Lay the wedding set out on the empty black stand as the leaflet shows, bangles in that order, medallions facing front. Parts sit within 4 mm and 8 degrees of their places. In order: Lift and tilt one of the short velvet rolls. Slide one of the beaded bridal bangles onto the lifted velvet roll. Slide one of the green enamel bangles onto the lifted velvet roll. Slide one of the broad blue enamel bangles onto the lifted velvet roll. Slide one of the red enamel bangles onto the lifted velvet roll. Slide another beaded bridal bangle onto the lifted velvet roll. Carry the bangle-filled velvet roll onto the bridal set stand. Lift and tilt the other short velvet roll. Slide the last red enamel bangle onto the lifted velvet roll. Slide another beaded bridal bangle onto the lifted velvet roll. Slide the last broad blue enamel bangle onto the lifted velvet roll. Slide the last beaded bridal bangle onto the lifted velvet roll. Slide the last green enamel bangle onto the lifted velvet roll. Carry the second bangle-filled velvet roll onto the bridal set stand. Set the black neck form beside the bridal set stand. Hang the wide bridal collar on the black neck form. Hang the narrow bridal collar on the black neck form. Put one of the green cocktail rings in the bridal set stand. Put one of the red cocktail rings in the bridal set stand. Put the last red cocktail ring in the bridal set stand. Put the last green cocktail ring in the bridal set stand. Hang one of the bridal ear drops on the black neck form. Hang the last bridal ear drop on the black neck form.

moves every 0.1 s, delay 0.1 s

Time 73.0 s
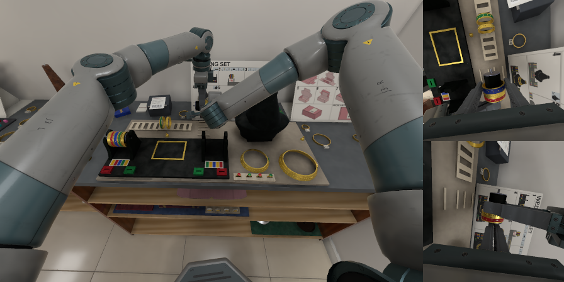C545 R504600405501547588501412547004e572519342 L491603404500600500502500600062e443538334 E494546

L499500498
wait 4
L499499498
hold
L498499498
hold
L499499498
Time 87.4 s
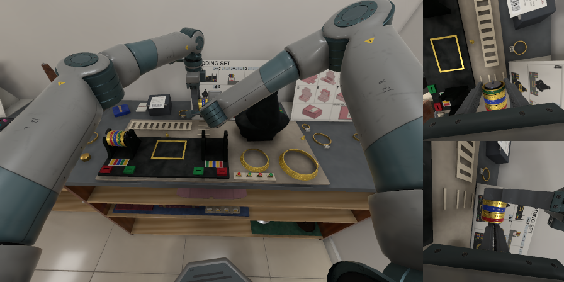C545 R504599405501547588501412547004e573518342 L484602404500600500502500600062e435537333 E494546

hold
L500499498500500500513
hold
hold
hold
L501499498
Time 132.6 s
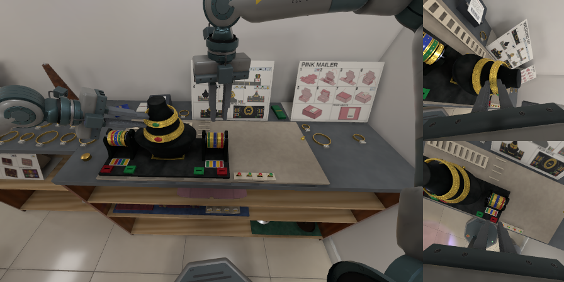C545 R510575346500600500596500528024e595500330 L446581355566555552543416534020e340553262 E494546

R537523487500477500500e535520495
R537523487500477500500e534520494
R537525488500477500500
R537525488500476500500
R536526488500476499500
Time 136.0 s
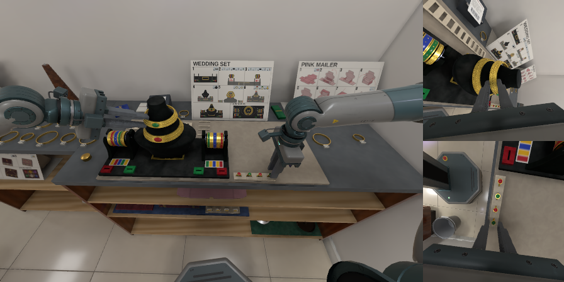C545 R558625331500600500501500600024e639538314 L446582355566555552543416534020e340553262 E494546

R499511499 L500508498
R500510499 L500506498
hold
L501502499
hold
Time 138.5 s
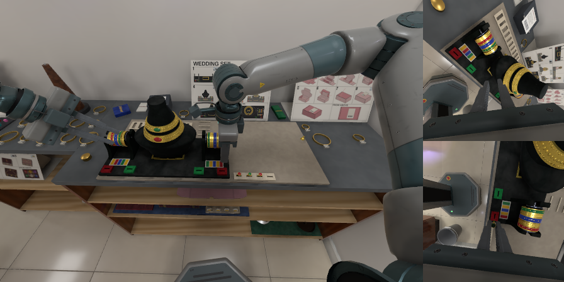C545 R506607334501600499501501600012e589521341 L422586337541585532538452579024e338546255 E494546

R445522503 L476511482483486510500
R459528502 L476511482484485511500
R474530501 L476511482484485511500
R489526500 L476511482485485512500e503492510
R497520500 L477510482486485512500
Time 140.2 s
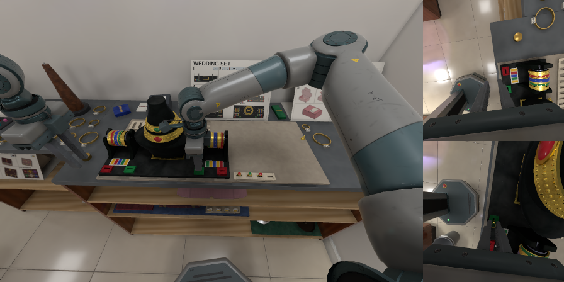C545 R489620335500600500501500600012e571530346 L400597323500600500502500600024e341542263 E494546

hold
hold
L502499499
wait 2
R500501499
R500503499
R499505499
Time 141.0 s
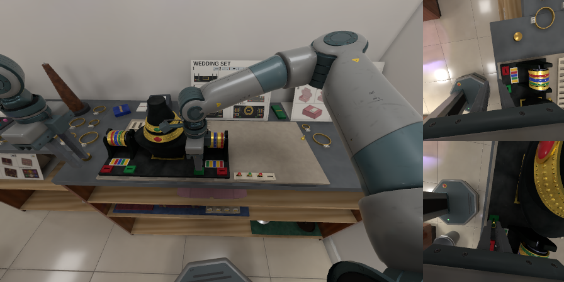C545 R489621335500600500501500600012e570531346 L400597323500600500502500600024e341542263 E494546

R499504499
hold
R501501498
hold
R501500497
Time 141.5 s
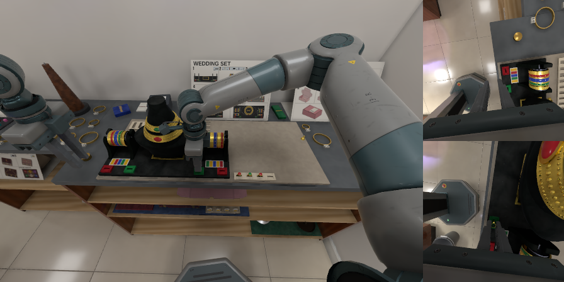C545 R489622335500600500501500600012e570531346 L400597323500600500502500600024e341542263 E494546

R501500498
hold
R501501499
hold
R501502500
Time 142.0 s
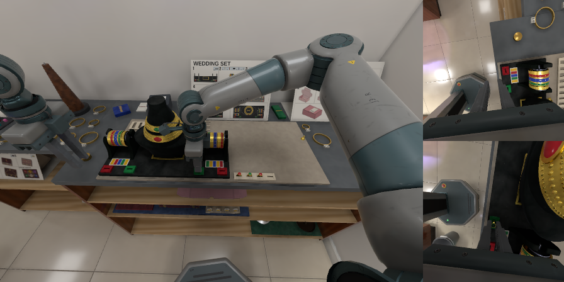C545 R489623335500600500501500600012e570532346 L400597323500600500502500600024e341542263 E494546

hold
hold
hold
R501501499
R501503499
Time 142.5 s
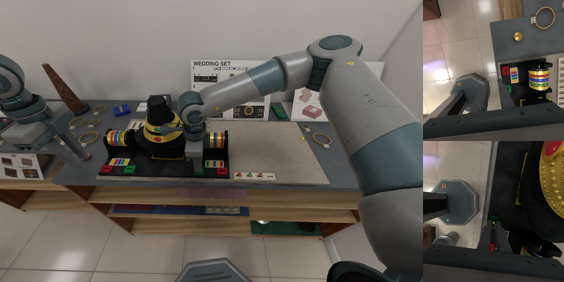C545 R489623335500600500501500600012e570532347 L400597323500600500502500600024e341542263 E494546

hold
R501501499500500500512
hold
hold
hold
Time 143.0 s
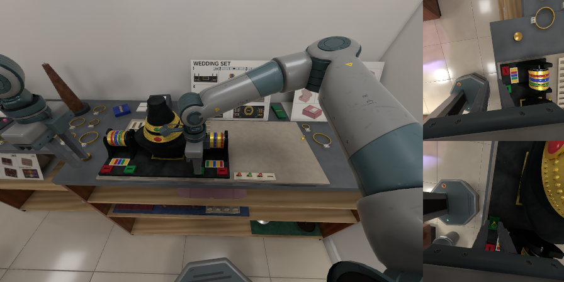C545 R489624335500600500501500600024e570533347 L400597323500600500502500600024e341542263 E494546

R501498499
R501493499
R502485499
R508473499
R517463498e520476493
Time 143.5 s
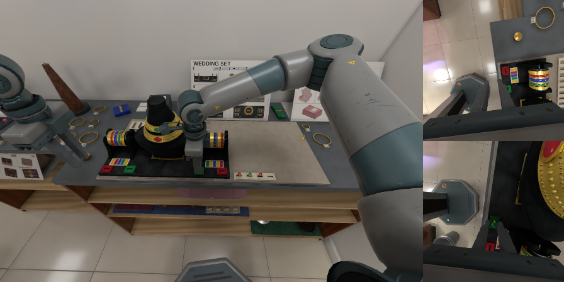C545 R489620335500600500501500600024e571530346 L400597323500600500502500600024e341542263 E494546

R532461497e534472489
R546465495
R557474495
R563482494
R565490495
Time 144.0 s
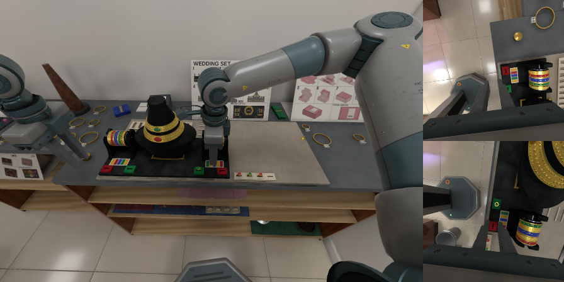C545 R508607334500600500501500600024e591522340 L400597323500600500502500600024e341542263 E494546

R566496494
R566503494e564508472
R565509494e562511469
R562518495e560516468
R558525495
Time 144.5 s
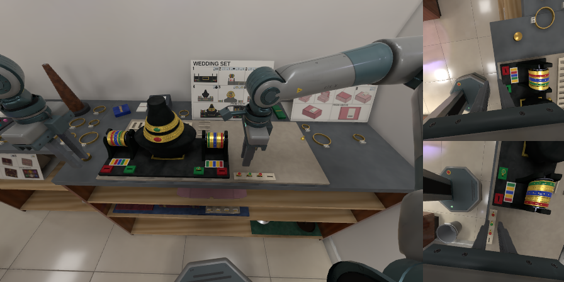C545 R535609332499600500501500600024e619525328 L400597323500600500502500600024e341542263 E494546

R545533496
R531536496
R516532497
R506523498
R501513499
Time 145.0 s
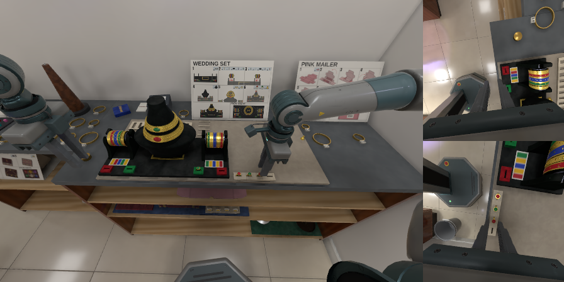C545 R548622331500600500501500600024e630535321 L400597323500600500502500600024e341542263 E494546

hold
hold
hold
R500503499
R499507500
R498510500
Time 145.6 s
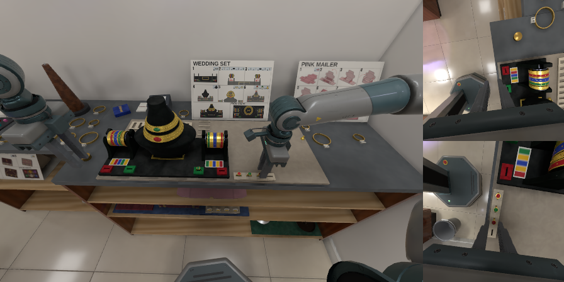C545 R548625331500600500501500600024e630537322 L400597323500600500502500600024e341542263 E494546

R499510500501501501500
R499507499
hold
R500501499500500500500
hold
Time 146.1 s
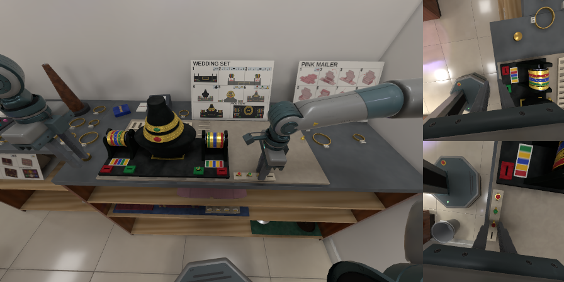C545 R547628331499600500502500600024e630539323 L400597323500600500502500600024e341542263 E494546

R501500500500500500476
R501499499
hold
hold
R500498499
R500493499e499493500
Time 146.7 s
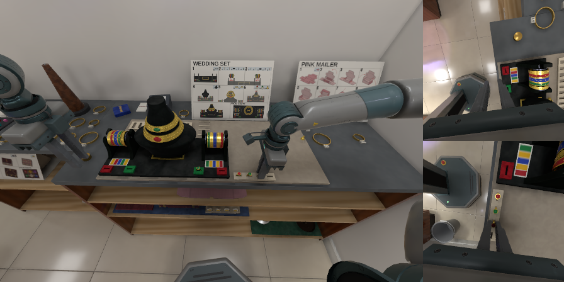C545 R547628331499600500502500600012e630539323 L400597323500600500502500600024e341542263 E494546

R500486499
R496475499
R490465500
R476460502
R462461504e464471521
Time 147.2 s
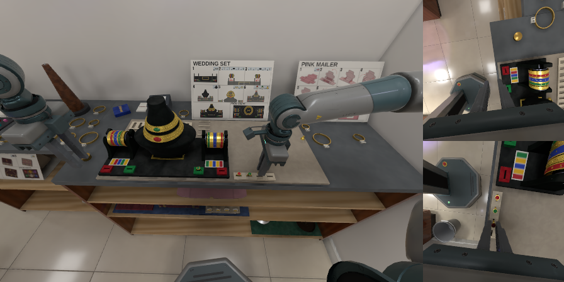C545 R545619331499600501502499600012e627532323 L400597323500600500502500600024e341542263 E494546

R448470505e448474530
R439481505e438481534
R437497505500499500500e435492534
R440510505
R454521504
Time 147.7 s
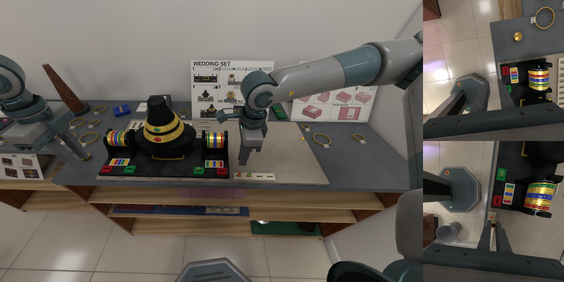C545 R523610334501600500502500600012e603525337 L400597323500600500502500600024e341542263 E494546

R470526502500500501500
R486525500
R496520500
R500511499
hold
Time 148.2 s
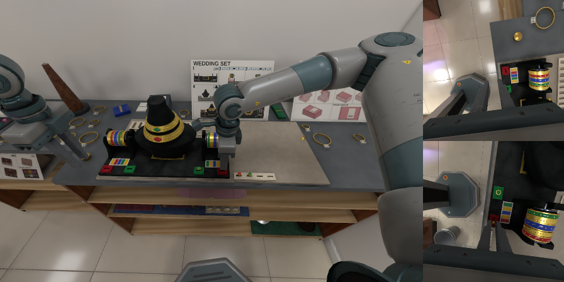C545 R512620335500600500502500600012e594531341 L400597323500600500502500600024e341542263 E494546

R501501499
hold
hold
hold
R501500499
R500502500
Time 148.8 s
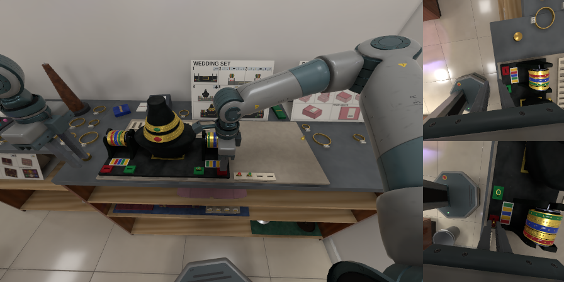C545 R512621335500600500502500600012e594531341 L400597323500600500502500600024e341542263 E494546

R499504500
hold
R500502499
hold
R501500498
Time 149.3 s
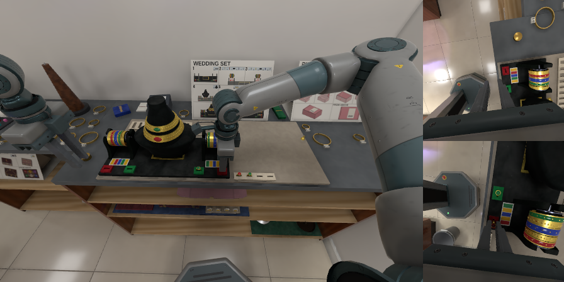C545 R511622335500600500502500600012e593532342 L400597323500600500502500600024e341542263 E494546

R501500498
R501501498
hold
R501501499
R501501500
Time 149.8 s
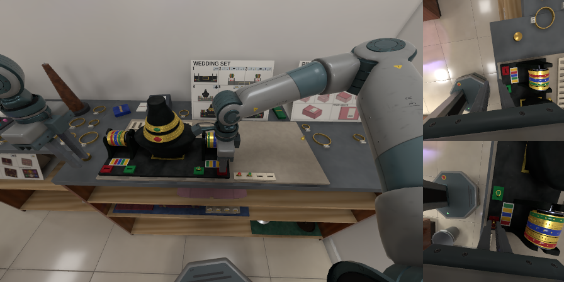C545 R511622335500600500502500600012e593533342 L400597323500600500502500600024e341542263 E494546

R501501500
hold
hold
R501500499
R501502499
R501504499
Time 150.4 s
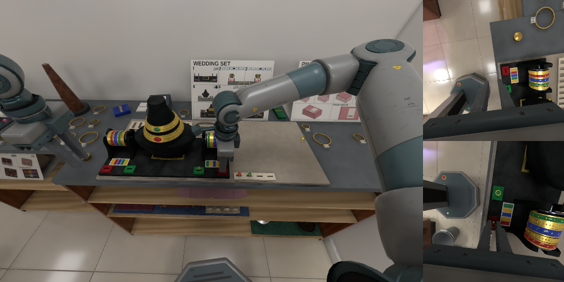C545 R511623335500600500502500600012e593533342 L400597323500600500502500600024e341542263 E494546

hold
R501502499500500500512
R501500499
hold
hold
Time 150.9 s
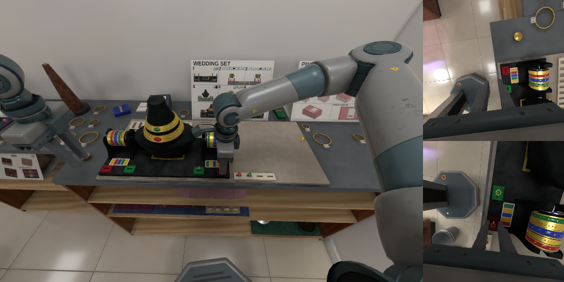C545 R511624335500600500502500600024e593534342 L400597323500600500502500600024e341542263 E494546

R501498499 L502499499
R501493499 L509500500
R502486500e502490498 L518501500
R508482504e509487495 L535504501
R517481510 L550506502
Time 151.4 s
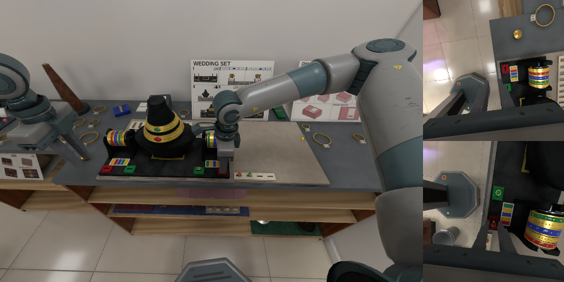C545 R512621335500600500502500600024e594531342 L405598323500600500502500600024e343541267 E494546

R532481519 L562508503
R544480528 L568509504e532494557
R553479534 L571509504
R556480535 L571509503
R557481535e544497474 L571510502
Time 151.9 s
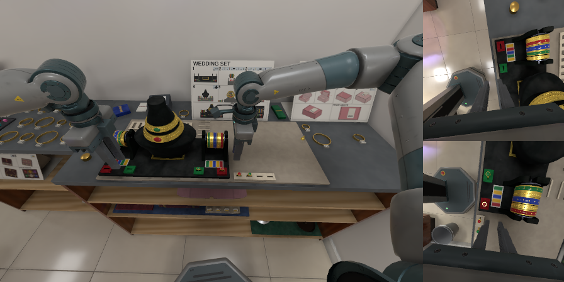C545 R529613347500600499502501600024e611529333 L433602325500600500502500600024e356539290 E494546

R556482536e541498474 L570510502
R557482537e536499475 L571510503
R557483537e531501477 L570510504
R557483537e527501479 L570511504
R556483536 L570511503
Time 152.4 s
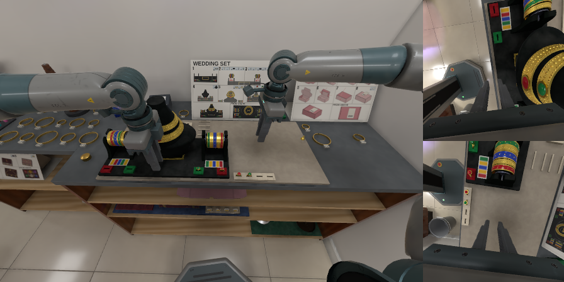C545 R553605363499600499501501600024e627528322 L462606327500600500502500600024e379539314 E494546

R556483536 L570511503
R556483536 L569511503
R554484535 L569511503e567505529
R550486533e506500494 L569512503
R539488526 L569512503
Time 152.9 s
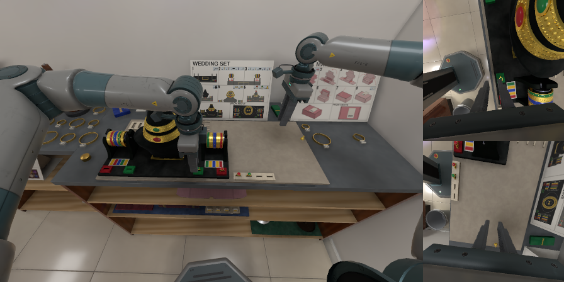C545 R576599379499600499501501600024e634529316 L492611329499600499502501600024e408541329 E494546

R527491517 L568512503
R514495508 L567513503
R505497503 L565514503
L556514502
L543515501
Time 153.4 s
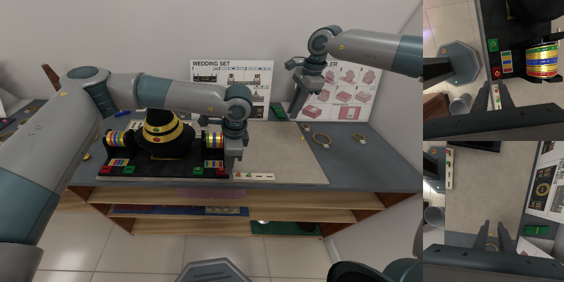C545 R584597384500600499502501600024e634529315 L521618331499600499502501600024e436545334 E494546

L525515501
L511515500
L502510500
hold
hold
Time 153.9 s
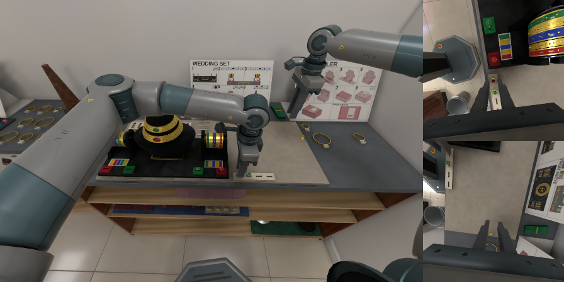C545 R583597384500600500502500600024e634529315 L527623331500600500502500600024e443549334 E494546

hold
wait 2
R498499499 L498499499
R497499499 L497499499
hold
hold
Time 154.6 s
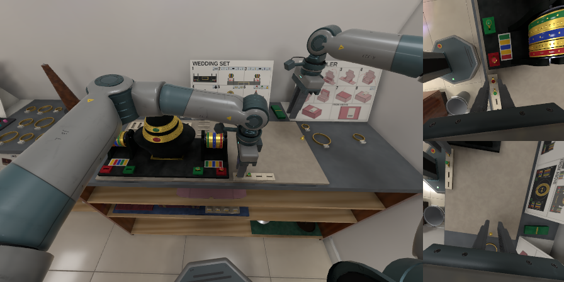C545 R583597384500600500502500600024e634529316 L527623331500600500502500600024e442549334 E494546

R499498498
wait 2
L498503499
L498508499
L498511498
L499511499
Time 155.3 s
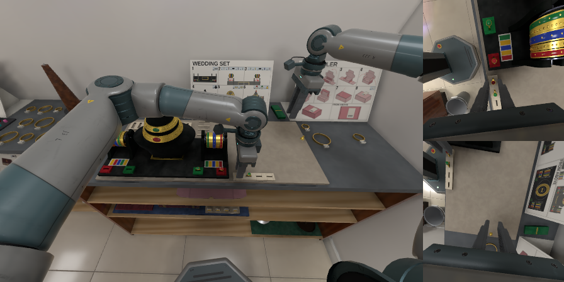C545 R583597384500600500502500600024e634529315 L526626331500600500502500600024e442550335 E494546

R499499499 L499507499
hold
hold
hold
L499499499500500500476
hold
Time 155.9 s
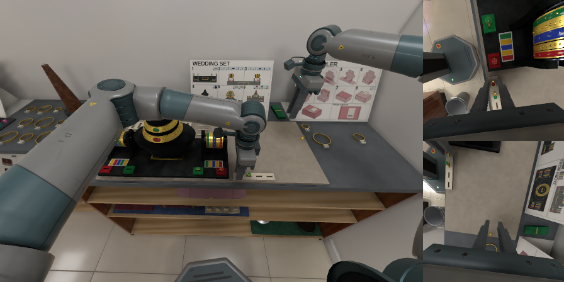C545 R583597384500600500502500600024e634529315 L526628331500600500502500600024e442552335 E494546

hold
hold
L499496498
L499490498
L494481498
L486472496
